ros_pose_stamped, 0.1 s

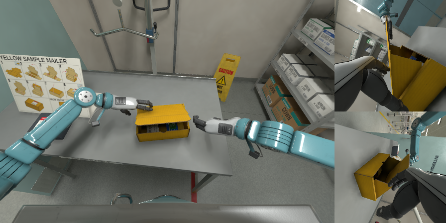R 411 -157 1017, 79 9 -61, -7 100 6, 60, tips 15 9 125, 21 84 125, 4 84 125. L 490 128 973, 33 -31 -89, -2 94 -34, 96, tips 15 10 124, 20 -103 125, 4 -104 125. Base. Head 0 52. Camera 114 0 1452, 61 0 -79, 0 -100 0
right_pose: {position: {x: 0.4106, y: -0.1565, z: 1.0167}, orientation: {x: -0.018, y: 0.896, z: 0.043, w: 0.442}}
right_gripper: {position: 0.0602}
right_thumb: {thumb_x: 0.0147, thumb_y: 0.0089, thumb_z: 0.1246}
right_index: {index_x: 0.0210, index_y: 0.0844, index_z: 0.1254}
right_middle: {middle_x: 0.0041, middle_y: 0.0837, middle_z: 0.1253}
left_pose: {position: {x: 0.4897, y: 0.1278, z: 0.9730}, orientation: {x: -0.041, y: 0.971, z: -0.168, w: 0.165}}
left_gripper: {position: 0.0960}
left_thumb: {thumb_x: 0.0148, thumb_y: 0.0101, thumb_z: 0.1235}
left_index: {index_x: 0.0201, index_y: -0.1030, index_z: 0.1251}
left_middle: {middle_x: 0.0036, middle_y: -0.1041, middle_z: 0.1251}
base: {forward: 0.0000, left: 0.0000, turn_left: 0.000}
head: {pan: -0.001, tilt: 0.909}

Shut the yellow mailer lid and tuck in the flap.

right_pose: {position: {x: 0.4060, y: -0.1749, z: 1.0200}, orientation: {x: 0.054, y: 0.924, z: 0.093, w: 0.368}}
right_gripper: {position: 0.0914}
right_thumb: {thumb_x: 0.0158, thumb_y: -0.0081, thumb_z: 0.1246}
right_index: {index_x: 0.0210, index_y: 0.1024, index_z: 0.1254}
right_middle: {middle_x: 0.0041, middle_y: 0.1018, middle_z: 0.1253}
left_pose: {position: {x: 0.4822, y: 0.1276, z: 0.9606}, orientation: {x: -0.050, y: 0.978, z: -0.170, w: 0.113}}
left_thumb: {thumb_x: 0.0148, thumb_y: 0.0098, thumb_z: 0.1235}
left_index: {index_x: 0.0223, index_y: -0.1036, index_z: 0.1249}
left_middle: {middle_x: 0.0036, middle_y: -0.1043, middle_z: 0.1251}
base: {forward: 0.0001, left: 0.0001, turn_left: 0.000}
